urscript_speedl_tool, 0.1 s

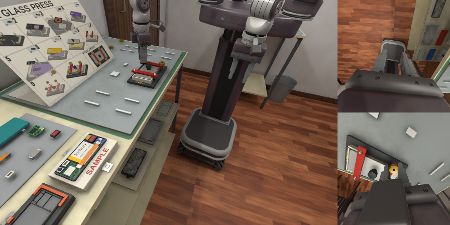R -100 349 738, 0 100 -1, -37 1 93, 25. L 273 306 541, 0 100 1, -90 -1 44, 40. Base. Camera 1253, 4 68 73, 100 -6 0

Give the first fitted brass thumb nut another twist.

speedl(in_tool([0.000, 0.000, 0.000, -0.02, 0.00, 1.90]), a=5) # right
rq_move(255) # right
speedl(in_tool([0.000, 0.000, 0.000, 0.00, 0.00, 0.00]), a=5) # left
rq_move(147) # left
set_base([0.000, 0.000, 0.00])
